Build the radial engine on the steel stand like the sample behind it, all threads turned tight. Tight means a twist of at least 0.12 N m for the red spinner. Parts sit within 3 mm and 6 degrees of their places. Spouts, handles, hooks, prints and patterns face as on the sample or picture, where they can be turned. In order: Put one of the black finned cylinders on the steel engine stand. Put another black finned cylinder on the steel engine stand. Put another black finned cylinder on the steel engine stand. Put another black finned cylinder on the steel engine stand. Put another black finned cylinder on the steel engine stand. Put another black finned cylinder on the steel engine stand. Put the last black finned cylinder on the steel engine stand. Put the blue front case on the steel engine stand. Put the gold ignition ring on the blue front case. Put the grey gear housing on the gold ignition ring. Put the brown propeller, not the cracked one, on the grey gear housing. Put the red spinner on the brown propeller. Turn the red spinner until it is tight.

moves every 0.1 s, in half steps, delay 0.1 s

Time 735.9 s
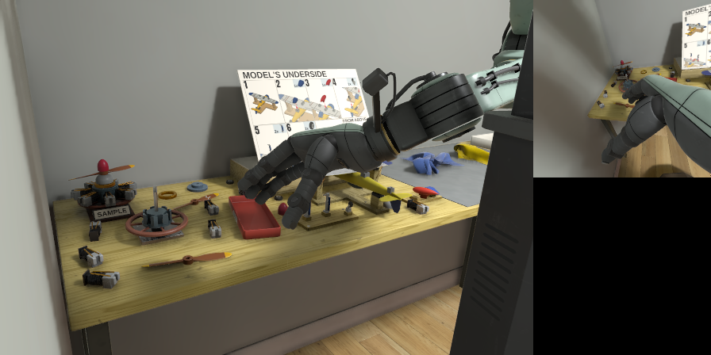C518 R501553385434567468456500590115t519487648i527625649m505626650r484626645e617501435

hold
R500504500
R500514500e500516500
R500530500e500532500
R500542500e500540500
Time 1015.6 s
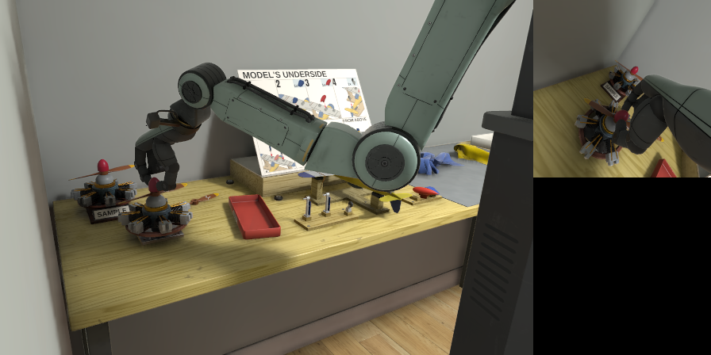C518 R441574452494600500430496572009t522536629i524575630m508554576r486552568e548542409

R501502498501566498500
R500504500498570499500
R501504498498572499500
R501502498498578499500
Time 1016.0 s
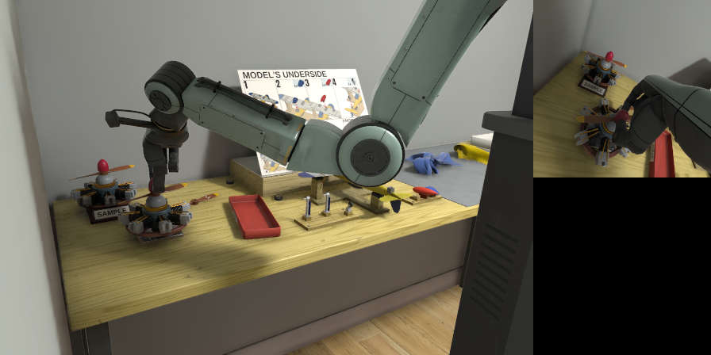C518 R442574452494600502475497597009t522536628i524574630m508554576r486552568e540539406

R499502497498582499500
R498502499499576497500
R498502499499562497500
R500502500498544499500
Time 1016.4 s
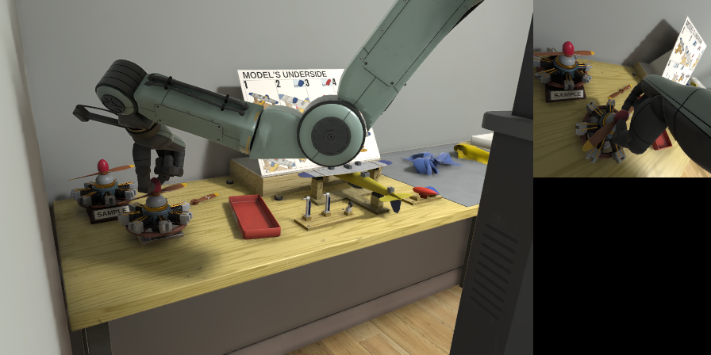C518 R442574452495600504532497595009t521536628i524575630m508554576r486552568e525532406

R500502500498520499500
hold
R499502502499500497500
hold
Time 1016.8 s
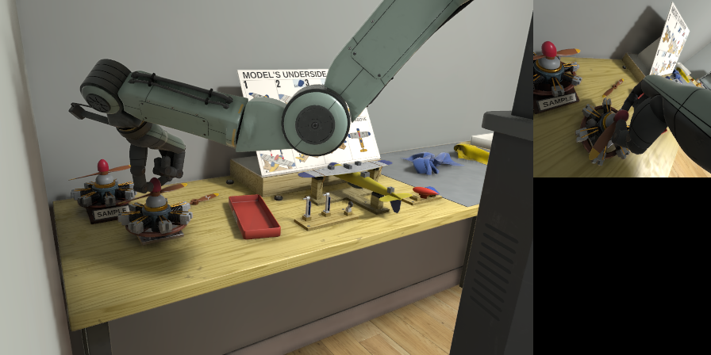C518 R442574451496600505545498589009t522536628i524575630m508554576r486552568e519528407

hold
Rt502504498i501496498
Rt500501500i500499500
Rt500499500i500501500
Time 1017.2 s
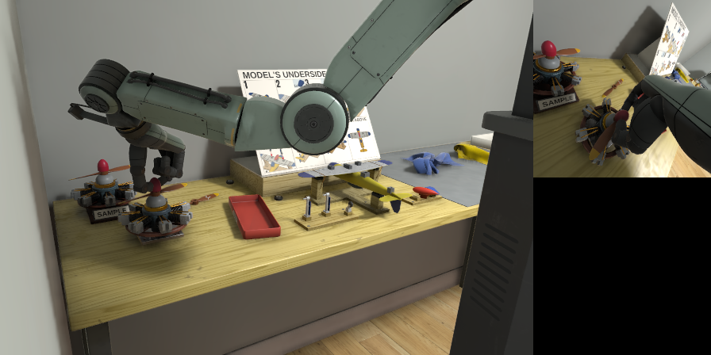C518 R442574451497600505546497589009t522536629i524575630m508554576r486552568e518527407

Rt500499500
R501502503496500498500t500499500i500501500
R499502502495500497500t500498500i500501500
R499504502496500496500t500497500i499502500
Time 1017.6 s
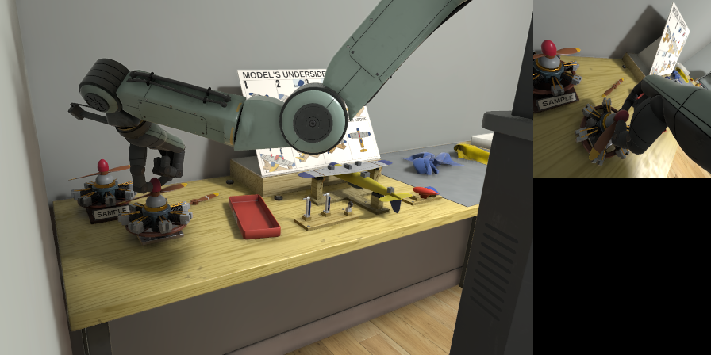C518 R442574451497600503546498589012t521534629i524576630m508554576r486552568e518527407

R501502503496496496500
R499500502496478498500i500501500
R499498502497458501500
R502500501499438502500t501501500i500501500m500499503r500499503
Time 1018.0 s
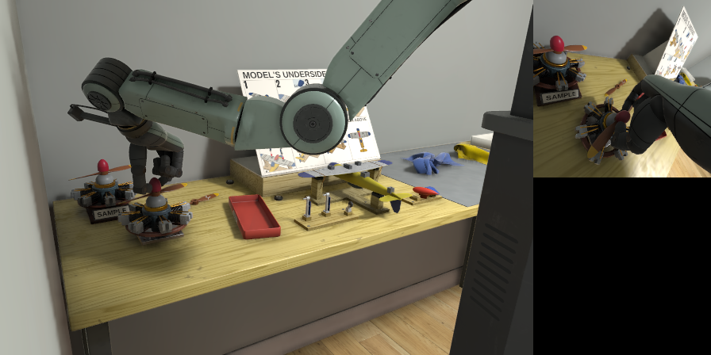C518 R441575452500600500535500594015t521532629i523578630m508554576r486552568e518527408

R501500503499424502500t501502500m500499507r500498507
R501500503499420502500m500500507r500497508
R501500503500420504500m500499506
R501500503500424504500m500499504r500500502
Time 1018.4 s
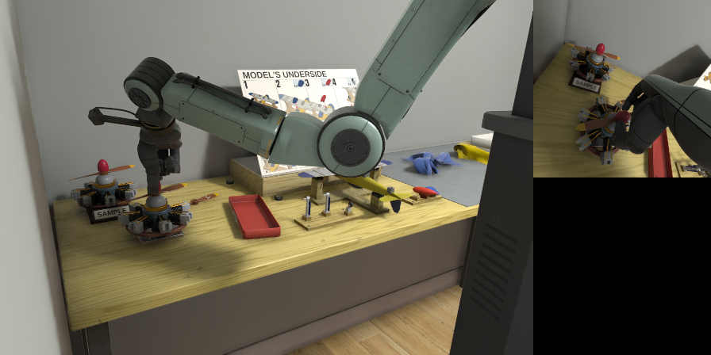C518 R442575452499600499479501598014t522533629i523579630m508553583r487549575e533536407

R499500502498428504500
R496500503498432504500
R498500504498434504500
R497500501498436504500
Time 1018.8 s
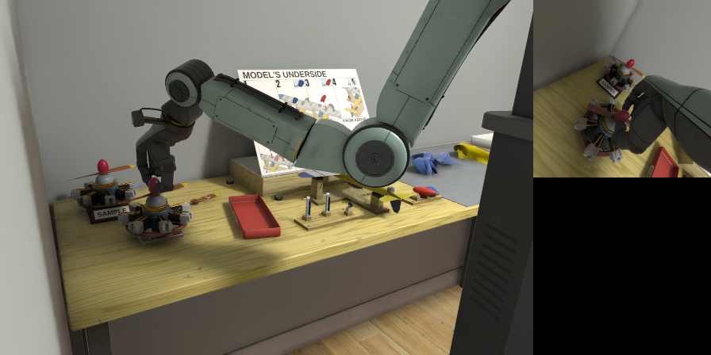C518 R441575452499600497431501572014t522533629i523579630m508552586r487549576e544540409

R497500501498436504500
R497500501499436502500
R497500501499436502500
R497500501496436503500t499501499
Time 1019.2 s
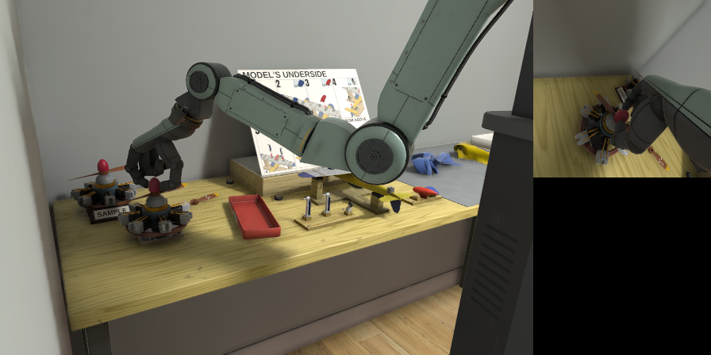C518 R441575453499600497407500537013t522533629i523579630m508552586r487549576e546541413

R497498501496434503500
R497498501497432501500
R496500498497430501500
R496500498497426501500t501500500
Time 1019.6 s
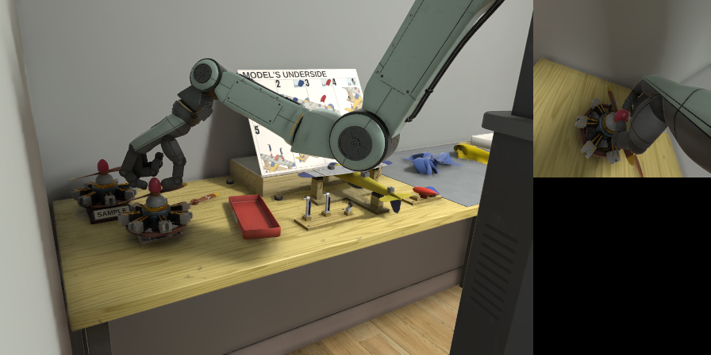C518 R440575453500600496402499481013t521534628i523579630m508552586r487549576e542538420

R498500499497422501500
R498498499497420501500
R498498499497424501500
R499498497497426501500m500500501r500500501
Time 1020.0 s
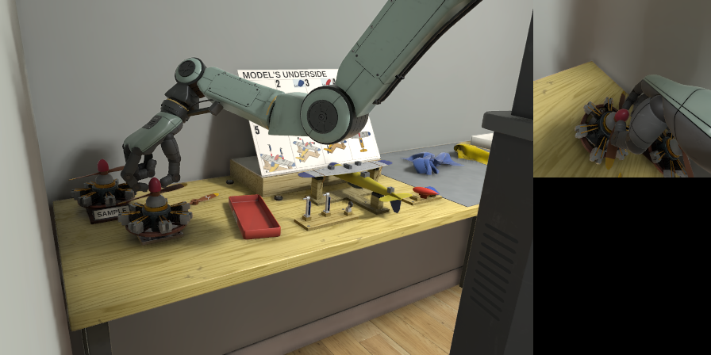C518 R440575452501600496429498429013t522534628i523579630m508552586r487549576e530529431

R499498497498430499500m500500502r500499503
R499496497498438499500m500500503
R499498497499442502500
R499498497499446502500r500500501
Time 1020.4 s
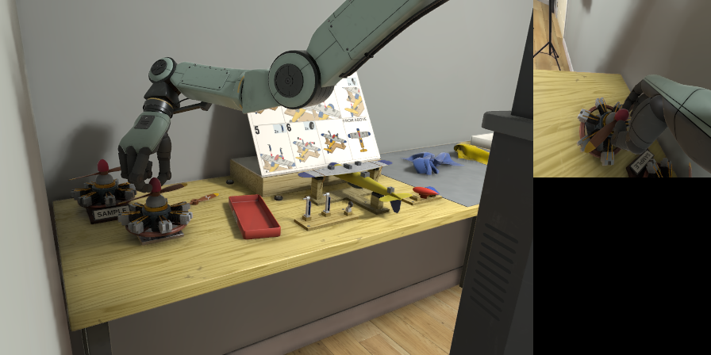C518 R440575452503600495473496404013t522534628i523579630m508552588r487548579e515515439

R499498497500452500500
R501498498500458500500
R501498498500474500500
Rm500500501
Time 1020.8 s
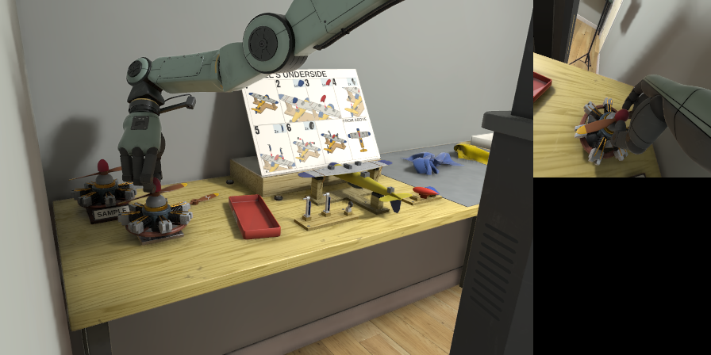C518 R440575451503600496508495400013t522534628i523579630m508552589r487548579e503500442

hold
hold
R500502500505500503500t500503500i500497500
R501502498508500506500t500505500i501495500
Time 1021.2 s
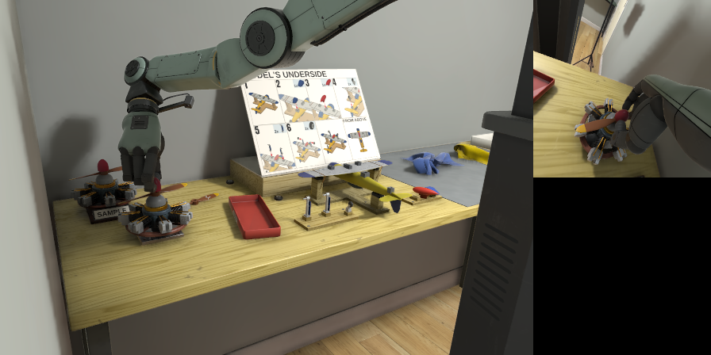C518 R440574451503600496509496401013t522534628i523579630m508552590r487548579e502498442

R504500497506500505500i500498500
Rt500500499
Rt501503498i501497498m500500497r500500498
R500500500498504499500t501506497i501493497m500499496r500500496
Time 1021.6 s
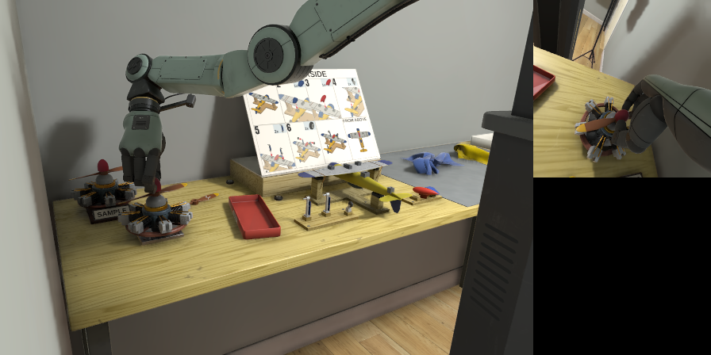C518 R440575451500600500509500400010t522535628i523577631m508552590r487548579e506505439

R500500500498522499500t501507498i501493497
R502500501500540500500t501508498i501493497m500500496r500500496
R501500503499556502500m500500496r500500497
R501500503499566502500m500500496r500500497
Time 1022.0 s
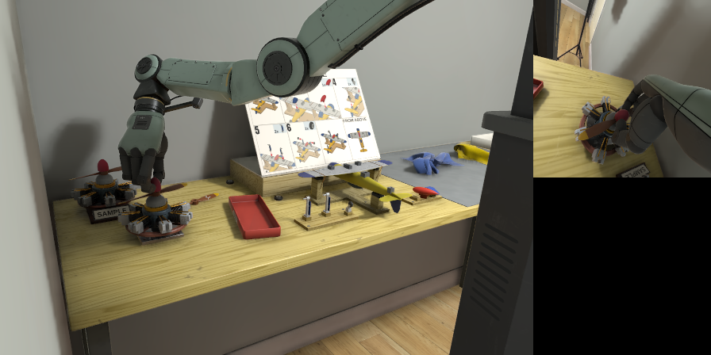C518 R440575451501600500493500400008t522536628i524575630m508551585r487548575e510510439

R501500503499570502500i501493497m500500496r500501497
R501500503499574502500m500500496r500501497
R502500501496578503500
R502502501498580504500m500501497r500501497
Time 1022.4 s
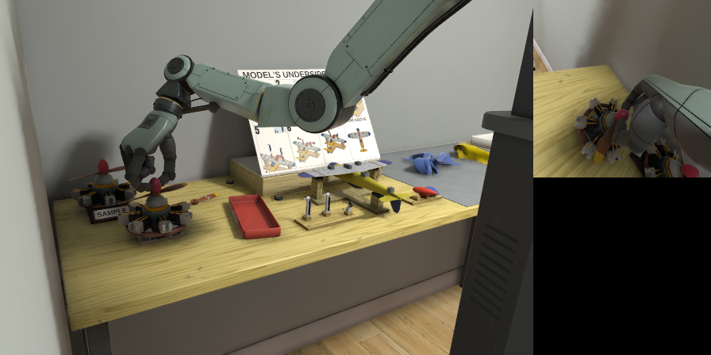C518 R440575452500600499437499422008t522537628i524575630m508552579r487549571e524524433

R502502501499580502500
R502502501499578502500
R502502501499574502500m500502499r500502499
R502502501499572502500
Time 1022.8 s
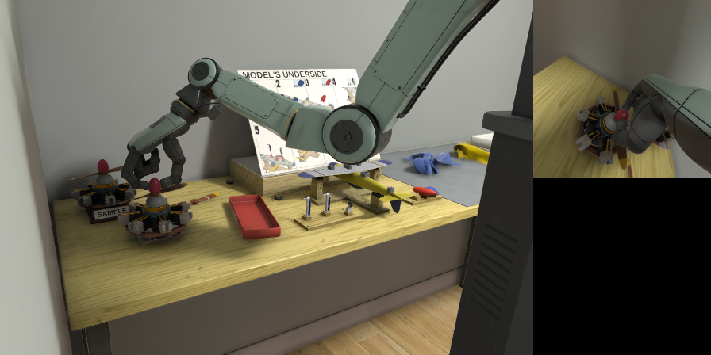C518 R440575452498600498404497471008t522537628i524575630m508553577r487550568e539536423

R502502501501568503500
R502502501501566503500
R500502500500564500500
R500502500500562500500
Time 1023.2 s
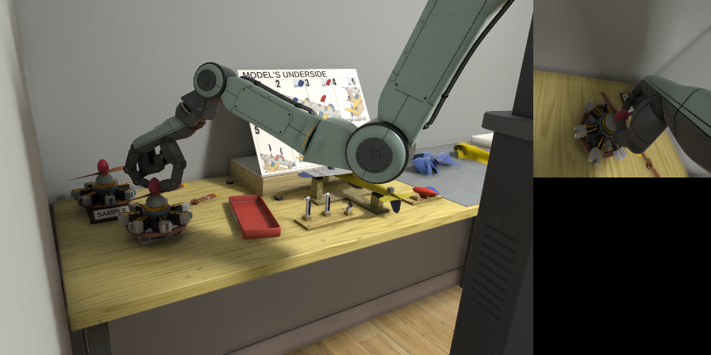C518 R441575453496600499403496523009t522537628i524575630m508554576r487552567e547541414

R500502500499560502500
R500502500500562500500
R500502500500562500500
R501502498500564500500
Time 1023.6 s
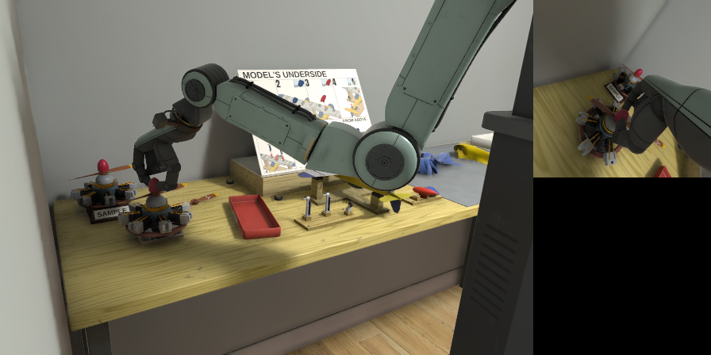C518 R441575452495600500424496565009t522536628i524575630m508554576r487552567e549542409

R501502498500566500500
R500502500500568500500
R500502500498572499500
R501502498499576497500
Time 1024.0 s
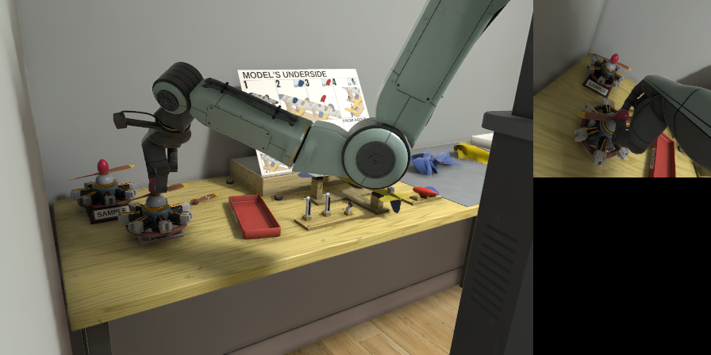C518 R442575452494600502466496594009t522536628i524575630m508554576r487552567e543540406

R499502497499578497500
R498502499498582499500
R500502500498574499500
R500502500496558498500
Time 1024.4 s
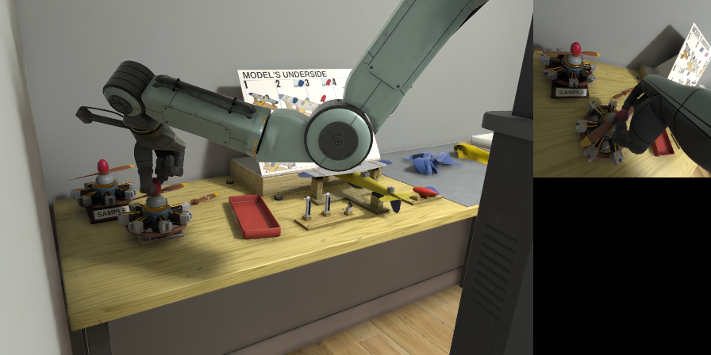C518 R442575452495600504518497598009t522536628i524575630m508554576r487552567e527533406

R500502500497536496500
Rt503508496i501494498
hold
R501502503498500499500
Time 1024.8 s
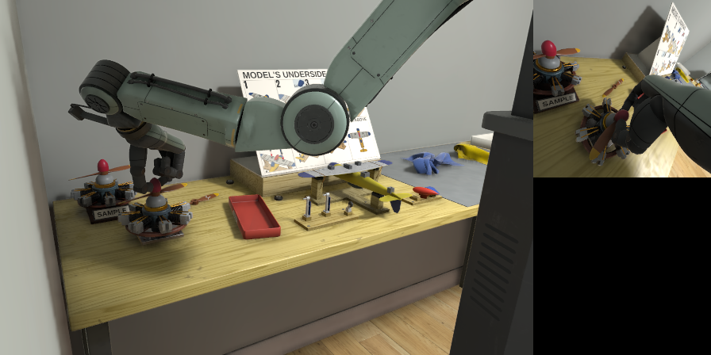C518 R442575451497600505546497589009t522536628i524575630m508554576r487552567e518527407

R499502502t501508497i501495498
Rt500503499i500498499
Rt500499500i500499500
Ri500501500
Rt500499500
Rt500499500i500501500
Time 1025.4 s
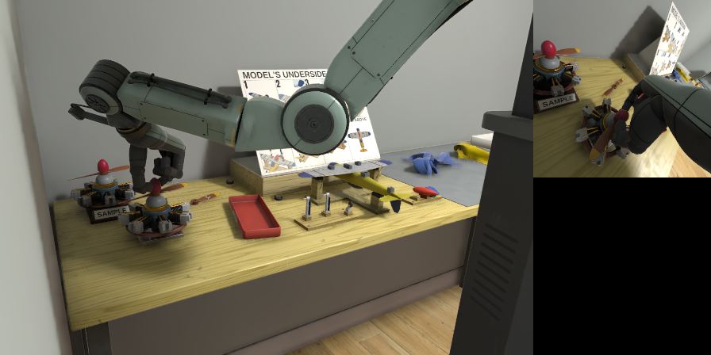C518 R442575451496600505546497589010t522535628i524576630m508554576r487552567e518527407

R499502502496500496500t501498500i500502500
R501502503494500495500t501498500
R501500503493498496500
R499500502496482498500
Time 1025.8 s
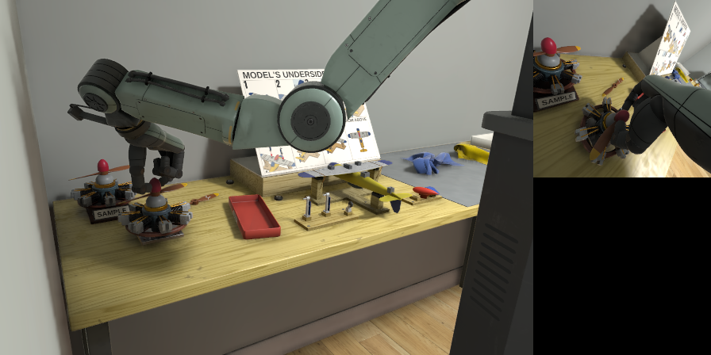C518 R442575451499600502546499589014t523533628i524578630m508554576r487552567e517526408

R499500502498462499500
R502500501499442502500
R501498503499426502500
R501500503499420502500
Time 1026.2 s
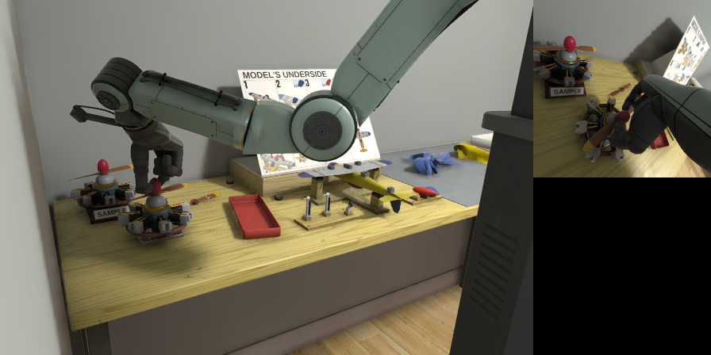C518 R442575452499600500520501598015t523532628i524578630m508554576r487552567e524531407

R501500503500420504500
R501500503500424504500t499500500
R499500502498428504500
R499500502498430504500
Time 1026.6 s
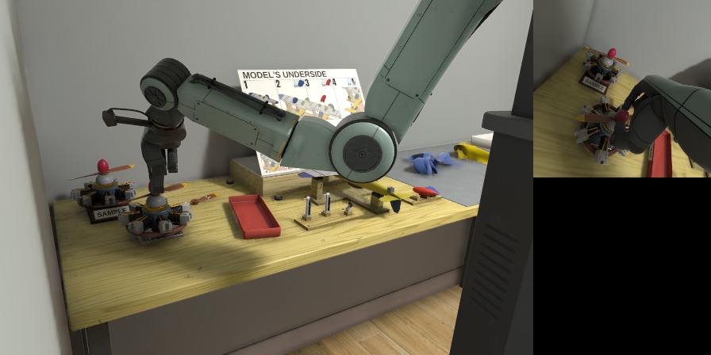C518 R442575452499600499461501592015t523532628i524578630m508554576r487552567e539539408

R498500504498434504500
R496500503498436504500m500500501r500500501
R497500501499434502500t500501500i500501500m500499504r500498504
R498500499499434502500m500499504
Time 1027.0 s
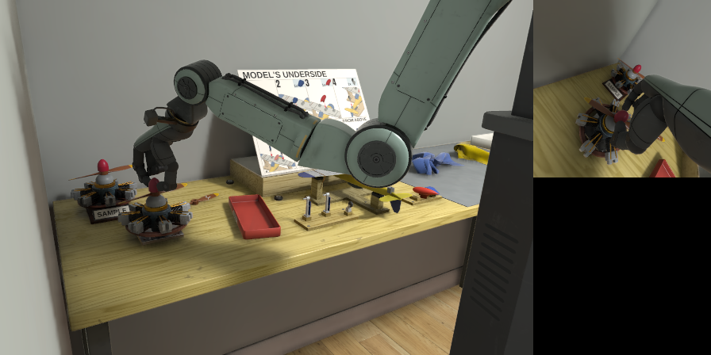C518 R441575453499600497421501561015t522532628i524578630m508554576r487552568e546541410

R497500501498434504500
R497500501496434503500
R497500501496434503500
R497500501497434501500
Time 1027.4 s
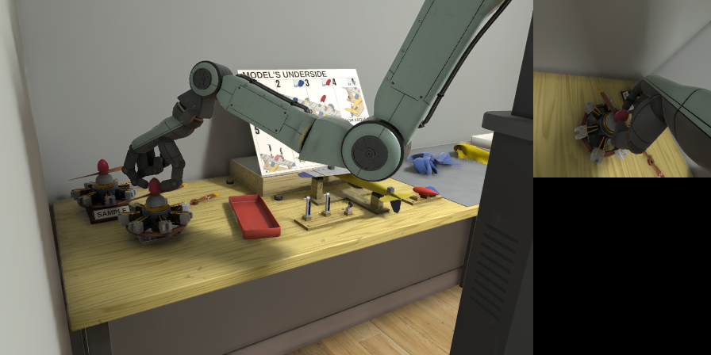C518 R441575453499600497402500521014t522533629i524579630m508553580r487550571e545540416

R498500499497430501500
R496498498497426501500
R496500498497426501500m500500501r500500501
R499500497497424501500
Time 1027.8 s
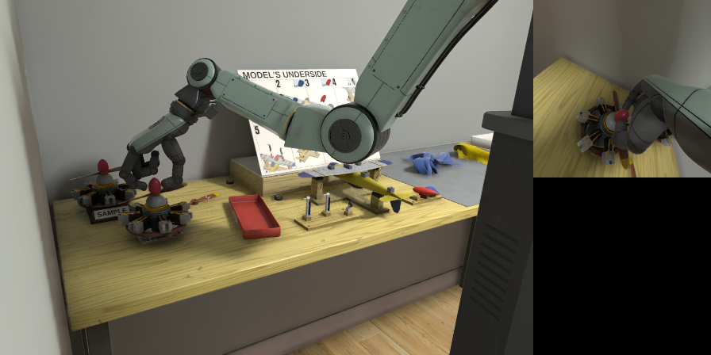C518 R440575452500600496408499462014t522533628i524579630m508553580r487550571e537534425

R499498497497424501500
R498498499497426501500
R499498497497430501500m500499504r500499503
R499498497498436499500m500499506r500499505
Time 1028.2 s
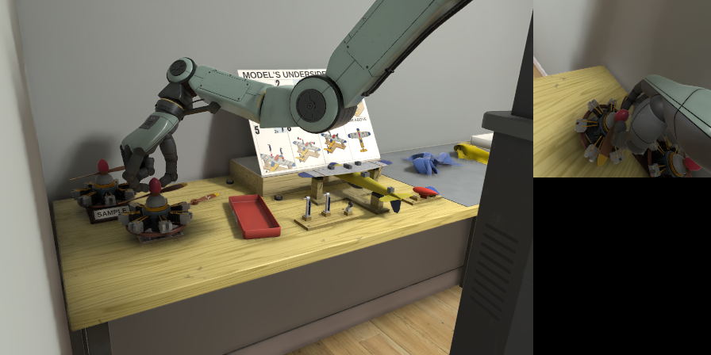C518 R440575452502600495444497417014t522533628i524579630m508553581r487550572e523523435

R499498497500438500500m500499506r500499505
R499498497500444500500m500500504r500499504
R501498498500452500500
R501498498500472500500m500500502
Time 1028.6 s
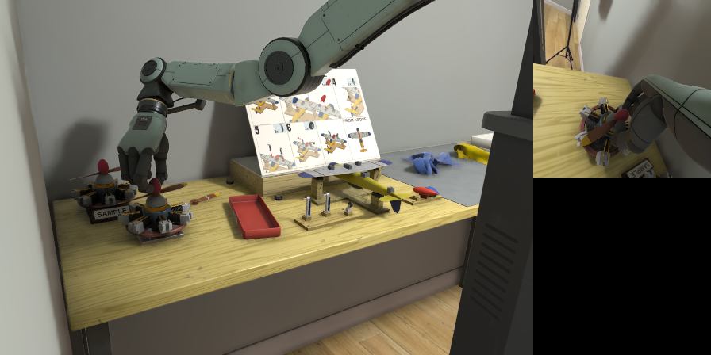C518 R440575451503600495483496402013t522533628i524579630m508552587r487549577e509508441

Rr500500501
hold
R502500501500500500500
hold
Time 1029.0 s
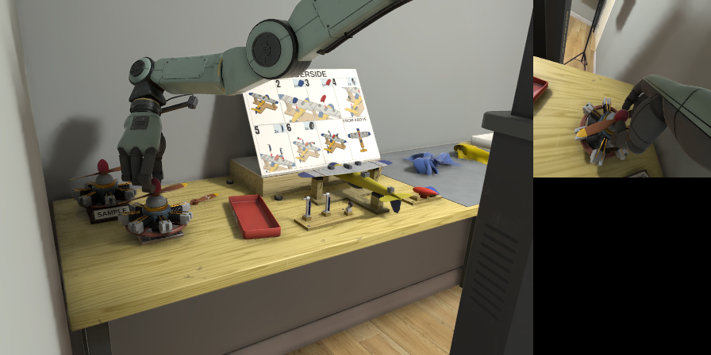C518 R440575451504600496500496400013t522533628i524579630m508552590r487548579e505502441

hold
R500500500504500504500t500502500i500499500
R501500498509500509500t500505500i500496500
Ri500496500
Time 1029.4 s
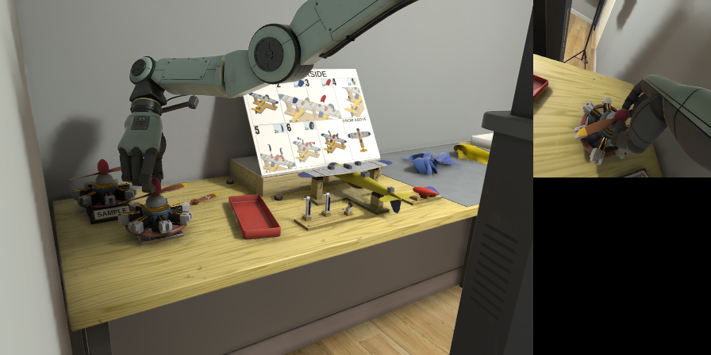C518 R440575451501600498501498400012t522534629i524579630m508552590r487548580e506504441

Rt500499500i500495500
Rt500501499i500499499
R500500500500504500500t501504498i501497498m500500497r500501498
R499500502500522500500t501508497i501494497m500499496r500500496
